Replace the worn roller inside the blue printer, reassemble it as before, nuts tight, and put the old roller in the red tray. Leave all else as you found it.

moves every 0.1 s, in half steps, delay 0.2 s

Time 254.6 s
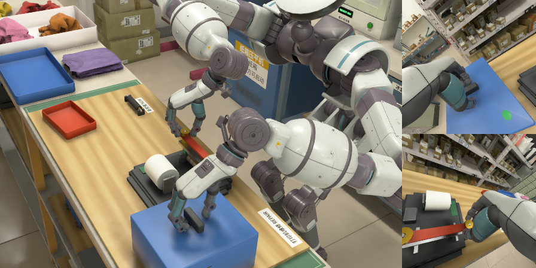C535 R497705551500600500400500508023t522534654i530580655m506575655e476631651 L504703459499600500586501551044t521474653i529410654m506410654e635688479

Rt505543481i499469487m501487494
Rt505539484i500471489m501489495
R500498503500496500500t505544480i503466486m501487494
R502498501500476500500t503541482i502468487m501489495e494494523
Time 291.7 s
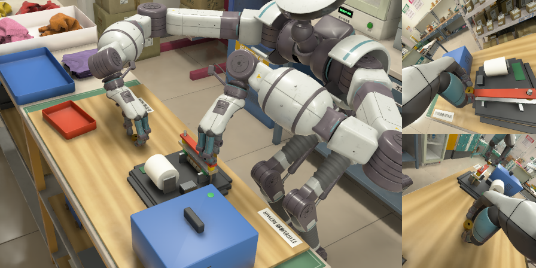C535 R455730579500600500565500424044t522526653i530590654m506590654e460682704 L516703521500600500552500586020t521463653i530420654m506424654e623674480

L500490500
hold
Lt502489497
Lt502487496i499509497
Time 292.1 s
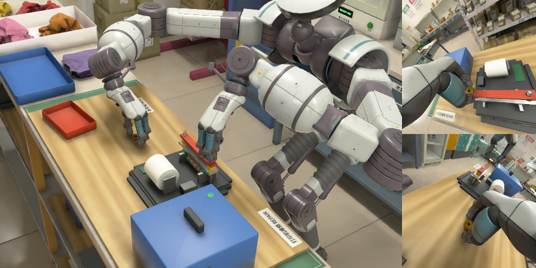C535 R455730579500600500565500424044t522526653i530590654m506590654e460682704 L516701521500600500552500586020t521463653i530420654m506424654e622673480

Lt502485496i499510497m500504499
R500494500 L501496498t502484496i500511497
R500476500500502500500 L508488493500502500500t502485496i500511497
R500464500500504500500 L518482484500504500500
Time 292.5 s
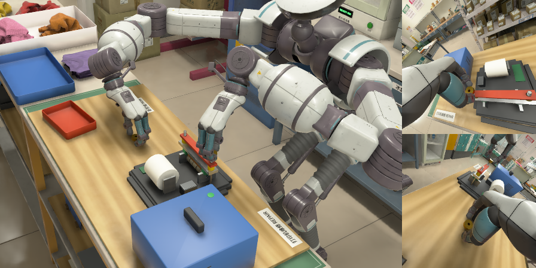C535 R455730579500600500565500424044t522526653i530590654m506590654e460682704 L516701521500600500552500586019t522462653i529420654m506424654e622673480

R503468500500508500500 L542488467500508500500
R504480501500514500500 L561498449502514501500
R506488502500520500500 L573506438502516501500e624512502
R506490502500526500500e504484527 L574518436500516500500e629514508
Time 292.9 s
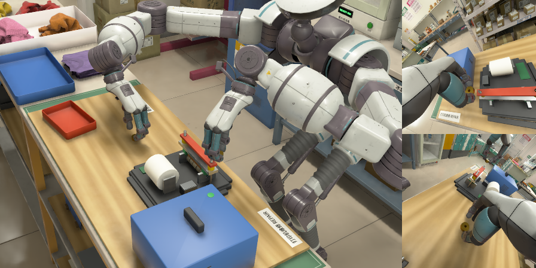C535 R455724579500600500561500421044t522526653i530590654m506590654e460680705 L522698516500600500556500583019t522462653i530420654m506424654e629673479

R505492504500532500500e506480531 L565544444500516500500e622522513
R505490504500536500500 L551570456500514500500e604528517
R503492505500538500500 L534588471500512500500e576526517
R505490504500538500500 L519596482500508500500e556520514
